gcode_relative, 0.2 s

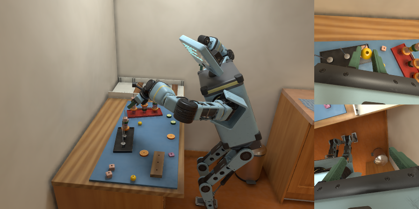R 157 -396 1195, 0 0 -100, 1 -100 0, 110. L 609 184 1103, 68 -19 -71, -27 -96 1, 27. Base. Camera 338 1461 1761, 8 -89 -45, -99 -10 2

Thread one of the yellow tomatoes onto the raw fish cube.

T2 G91 G1 X11.5 Y-3.5 Z-1.4 A0.0 B0.0 C0.0 S24.9
